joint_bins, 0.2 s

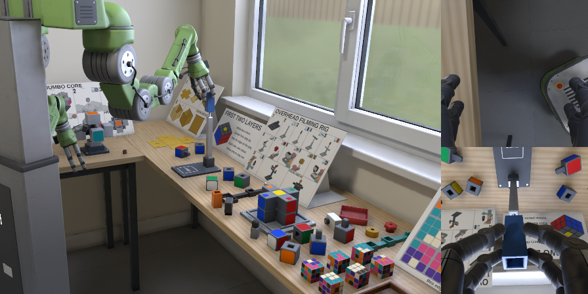R joints -17 37 46 46 106 147 65, 671 -81 317, 31 -15 -94, 44 90 0, 19, tips 18 -18 147, 18 17 146, -18 20 147, -18 -20 147. L joints 38 -27 11 130 148 129 159, 314 307 44, 29 -8 -95, -49 -87 -8, 126, tips 18 74 147, 18 -74 147, -18 -74 147, -18 74 147. Torso joints 668. Base. Camera -747 -1162 680, 78 55 -31, 58 -81 3

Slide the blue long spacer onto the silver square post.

129 126 123 133 134 123 131 39 128 128 128 128 128 128 128 127 127 128 129 128 128 128 128 128 128 128 128 255 128 128 128 128 128 128 128 128 128 128 128 128 128 128 128 128
